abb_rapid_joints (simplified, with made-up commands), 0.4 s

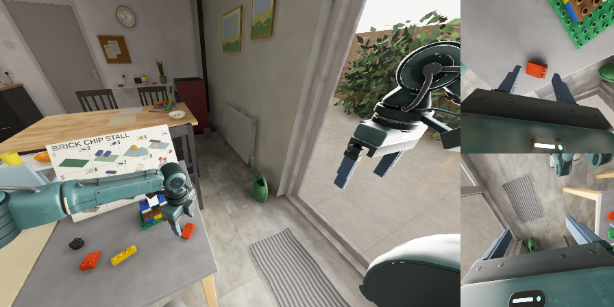R joints 30 111 -7 126 -60 98 -149, 274 -382 315, 0 0 -100, 0 100 0, 110. L joints 85 16 -102 86 86 -77 -57, 466 29 52, -1 1 -100, 79 -62 -1, 63. Torso joints 370. Base. Camera 115 -27 539, 80 -25 -54, -30 -95 0
T_ROB_R: MoveAbsJ [30.2,111.4,-7.0,125.7,-60.3,98.2,-149.2], v10, fine, tool0;
T_ROB_R: g_MoveTo 110.0;
T_ROB_L: MoveAbsJ [84.5,15.9,-101.7,85.6,85.7,-77.1,-57.3], v10, fine, tool0;
T_ROB_L: g_MoveTo 63.3;
Set_torso [369.9];
Set_base [0.0,0.0,0.0];

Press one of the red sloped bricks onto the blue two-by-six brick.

T_ROB_L: MoveAbsJ [83.7,15.4,-102.0,85.7,85.0,-76.6,-55.4], v30, fine, tool0;
Set_base [-0.1,0.1,0.0];
